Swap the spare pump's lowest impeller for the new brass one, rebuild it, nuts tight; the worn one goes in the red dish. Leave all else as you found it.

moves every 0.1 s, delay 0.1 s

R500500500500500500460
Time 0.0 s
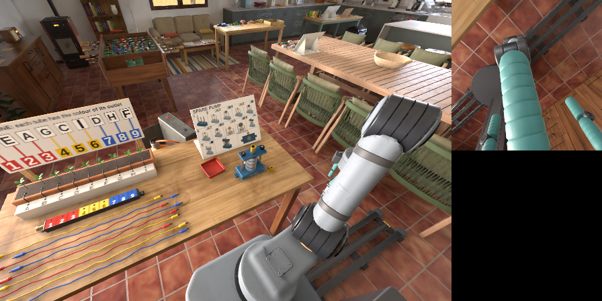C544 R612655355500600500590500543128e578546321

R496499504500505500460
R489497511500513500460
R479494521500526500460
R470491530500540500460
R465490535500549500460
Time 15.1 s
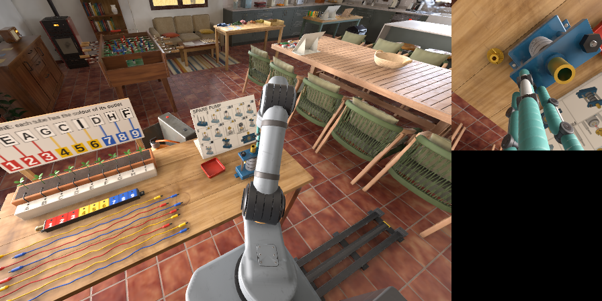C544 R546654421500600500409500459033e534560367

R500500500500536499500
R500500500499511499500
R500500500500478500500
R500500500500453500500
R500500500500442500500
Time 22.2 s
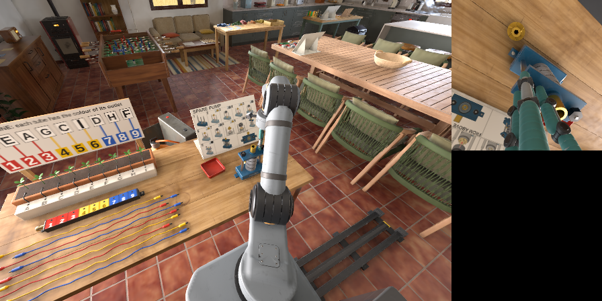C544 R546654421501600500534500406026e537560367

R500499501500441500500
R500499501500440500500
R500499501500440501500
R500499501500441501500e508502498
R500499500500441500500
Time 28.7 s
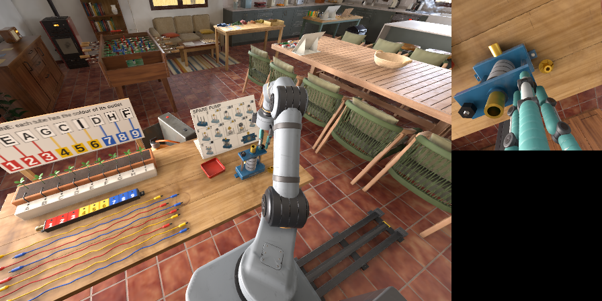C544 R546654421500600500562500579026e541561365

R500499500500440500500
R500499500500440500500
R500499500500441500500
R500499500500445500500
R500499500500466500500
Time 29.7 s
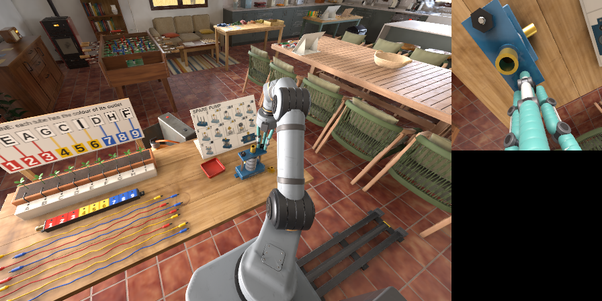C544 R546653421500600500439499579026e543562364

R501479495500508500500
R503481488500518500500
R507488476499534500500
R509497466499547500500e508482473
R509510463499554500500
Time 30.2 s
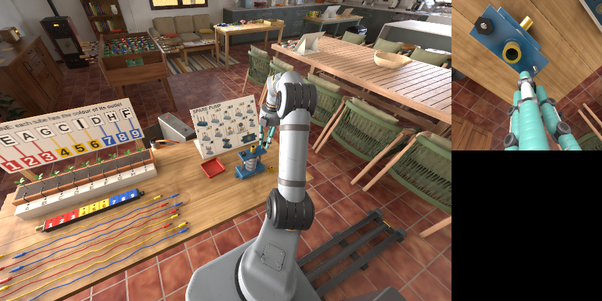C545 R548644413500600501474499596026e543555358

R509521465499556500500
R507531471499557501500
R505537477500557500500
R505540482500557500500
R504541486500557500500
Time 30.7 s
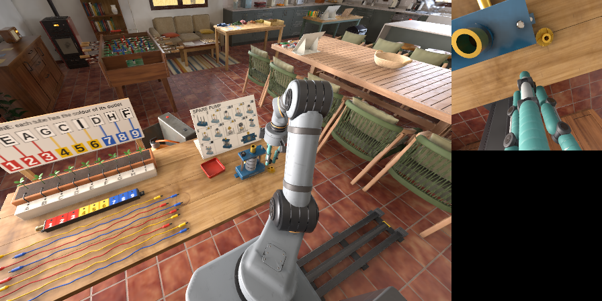C544 R552659397500600500571500570026e546550349

R503542490500557500500
R502543493500557500500
R501541495500555500500
R500538497500550500500
R500531499501536499500
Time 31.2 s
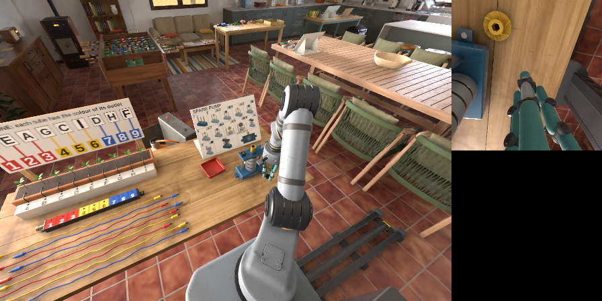C544 R553682393500600499596500472026e547558361

R500523499501521499500
R500515500500510500500
R501510500500503500500
R500507501
R499505500
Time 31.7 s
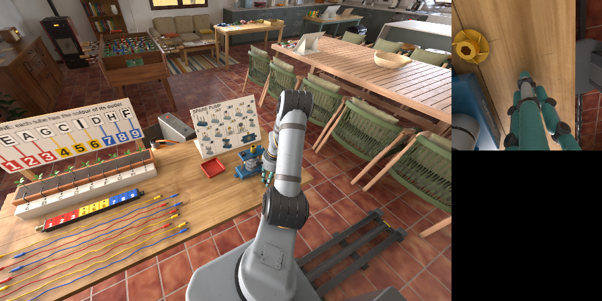C544 R553693392500600500584500446026e548565368

hold
R500501500
hold
hold
R500500500
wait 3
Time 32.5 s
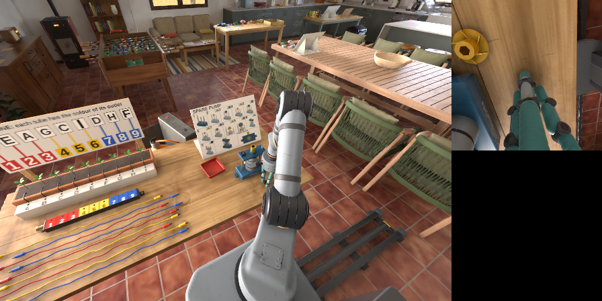C544 R553693392500600500584500446026e548566369

R500500500500500500510
R500500500500500500507
hold
hold
R500497500500500500504
R500490500
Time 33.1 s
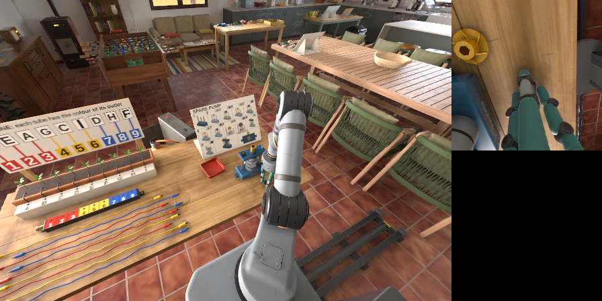C544 R553693392500600500584500446033e548566369

R500479500500502500500
R499466500500507500500
R498456501500516500500
R496451502499529500500
R493449503499539500500
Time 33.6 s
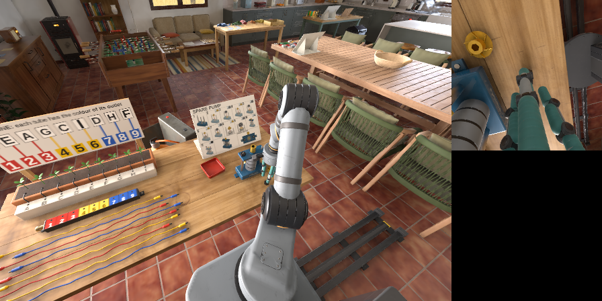C544 R552679393500600501577500437037e545556360

R490449505499544500500
R487450506499546500500
R484452508499546500500
R479453510499546500500
R474456513499545500500
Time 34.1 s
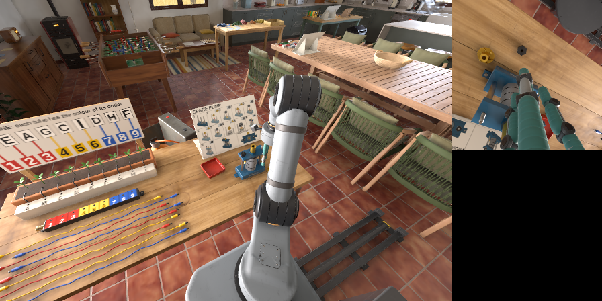C544 R546651396500600500508500400037e537546347

R470462515499545500500
R466472517499546500500
R465484517500546500500
R468499515500546500500
R474513513499544500500
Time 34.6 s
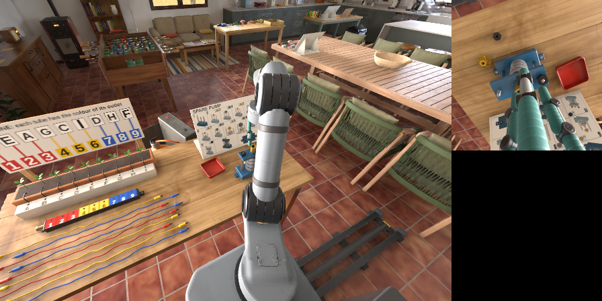C544 R530633404500600500430500429037e525545347

R480528511499539500500
R486537508500530500500
R492538503501518500500e496507512
R497532500501507500500
R501522500501502500500
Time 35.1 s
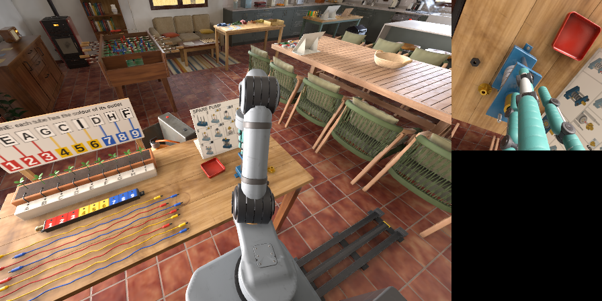C545 R521648408500600499401499484037e518550355

R501513500501500500479
R500506500
R500502500
R500501500
hold
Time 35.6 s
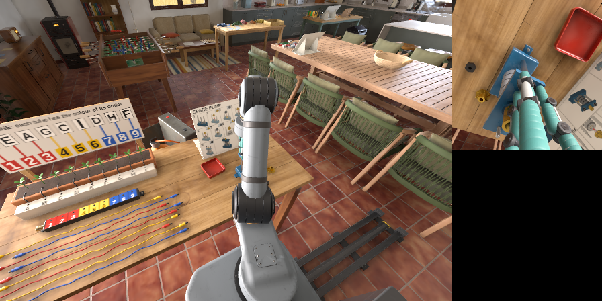C544 R520655409500600500401500485027e518552357

hold
hold
hold
R501500499500475500500
R501500499500450500500
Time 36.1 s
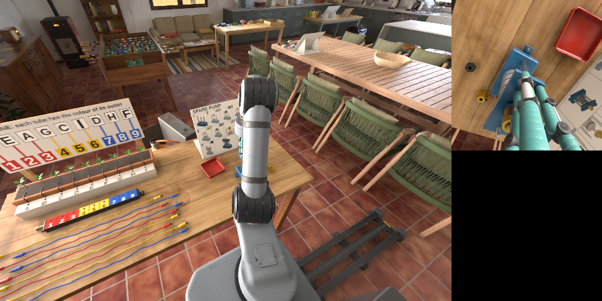C544 R520655409500600500401500485026e518552357

R500500499500441500500
R500500499500440500500
R500500499500440500500
R500500499500441500500
R500500499500441500500
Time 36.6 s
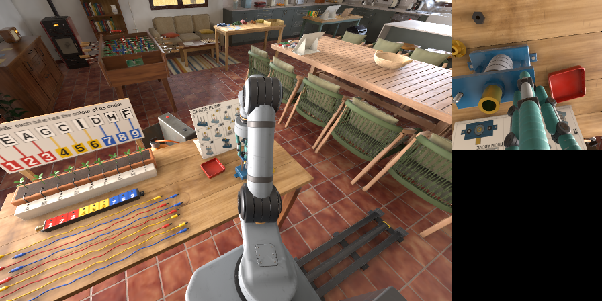C545 R520655409500600500462500407026e521552358

R500500499500440500500
R500500499500440500500
R500500499500440500500
R500500499500440500500
R500500498500440500500
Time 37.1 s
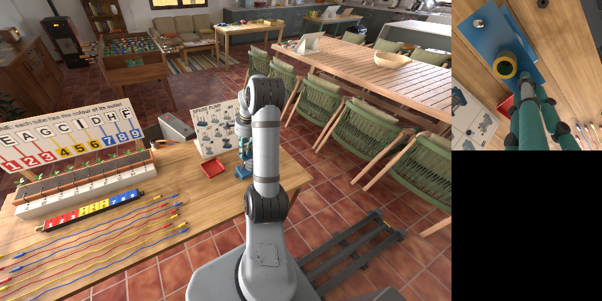C545 R520655409500600500567500426025e523552358

R500500498500440500500
R500500498500440500500
R500500498500440500500e509502498
R500500498500440500500
R500500498500440501500
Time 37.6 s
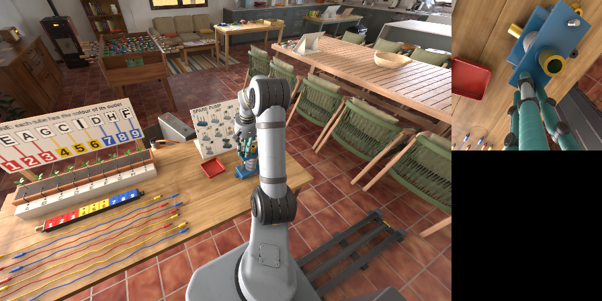C545 R521655409501600500596499528025e526553357

R500500498500440501500
R500500498500441500500
R500500498500441500500
R501500498500440500500
R501500498500440500500
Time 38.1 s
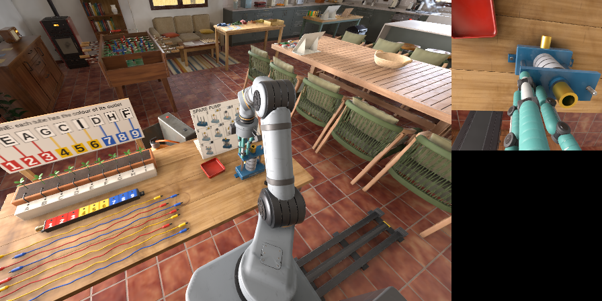C545 R520655409500600500517500599025e528553357

R501500498500440500500
R501500498500444500510
R501500498500466500507
R501500499500488500500
hold
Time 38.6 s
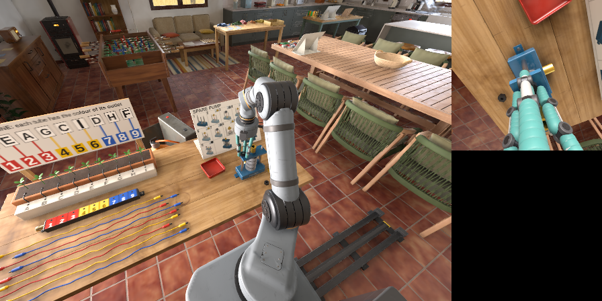C544 R521655408500600500428500570033e530554357

hold
hold
hold
R500500501500525500500
R499500502500549500500
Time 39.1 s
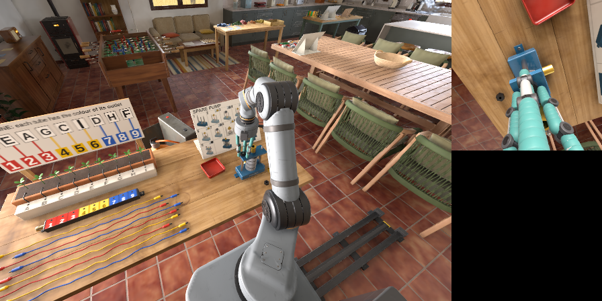C544 R520655409500600500430500572033e530554357

R499500501500558500500
R500500500500559500500
R501500500500559500500
R500500500500559500500
R499500500500559500500
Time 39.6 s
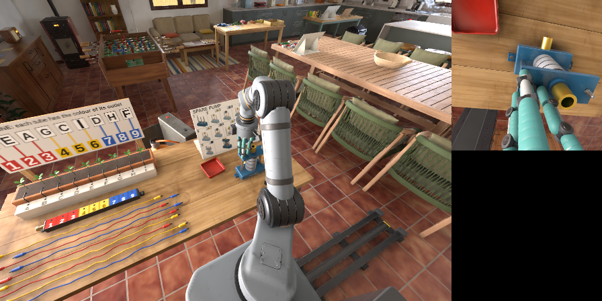C544 R520655409500600500531500595033e528553357

R500500500500559500500
R500500500500559500500
R500500500500559500500
R500500500500559500500e499500500
R500500500500558500500
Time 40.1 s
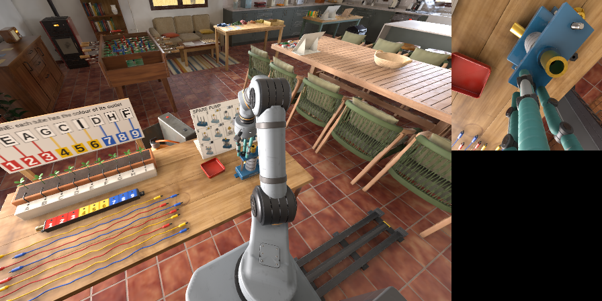C544 R520655409500600500599500513033e526552358

R501500500500559500500
R500500501500559500500
R499500501500559500500
R499500500500559500500
R500500499500558500500
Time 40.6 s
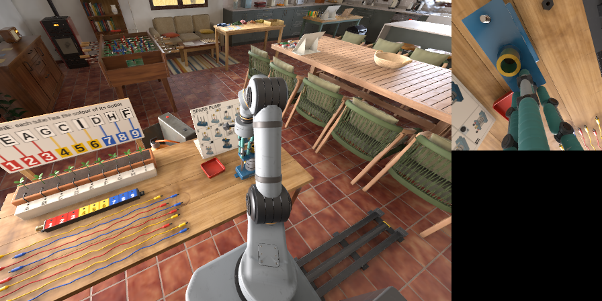C544 R520655409500600500555500417033e524552358

R500500500500559499500
R500500500500559499500
R500500500500558500500
R500500500500558500500
R500500500500559499500
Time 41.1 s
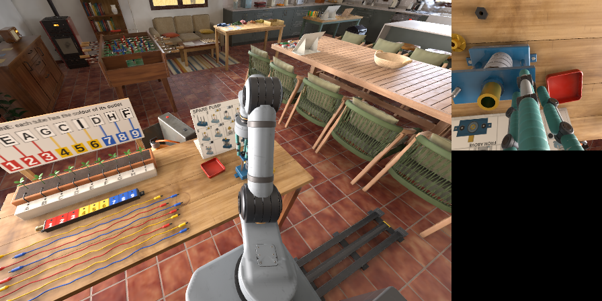C544 R520655409499600500450500414033e521552358

R500500500500559499500
R500500500500555500489
R500500500500536500500
R500500500500511500500
R500500500500479500500
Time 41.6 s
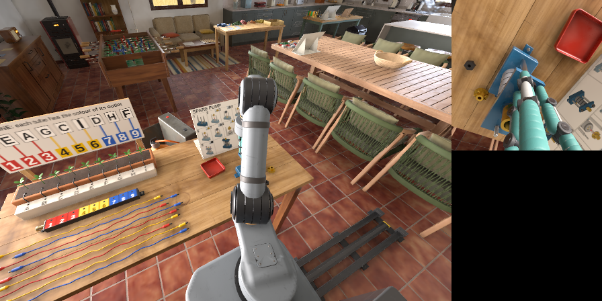C544 R520655409500600500401500483027e517552358

R500500500500453500500e508499501
R500500500500442500500
R500500500500440500500
R500500500500441500500
R500500500500441500500
